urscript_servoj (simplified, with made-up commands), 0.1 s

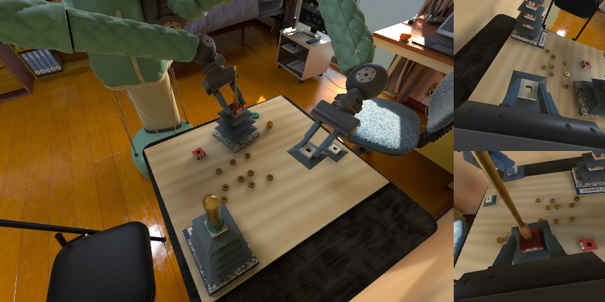R joints 110 -10 -104 104 -127 68 99, 594 426 890, 64 38 -67, 51 -86 0, 54. L joints -40 119 16 84 -9 53 -91, 817 588 886, 32 -67 -67, -90 -44 0, 35. Torso joints 487. Camera 1132 311 1319, -63 9 -77, 19 98 -4
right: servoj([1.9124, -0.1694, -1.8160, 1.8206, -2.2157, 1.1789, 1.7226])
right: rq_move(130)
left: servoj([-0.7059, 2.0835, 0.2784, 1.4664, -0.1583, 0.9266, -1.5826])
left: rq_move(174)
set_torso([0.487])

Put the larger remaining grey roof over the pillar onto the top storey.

right: servoj([1.9129, -0.1681, -1.8150, 1.8222, -2.2133, 1.1798, 1.7222])
left: servoj([-0.5443, 2.0660, 0.1975, 1.5724, -0.2092, 0.9000, -1.4891])
left: rq_move(185)
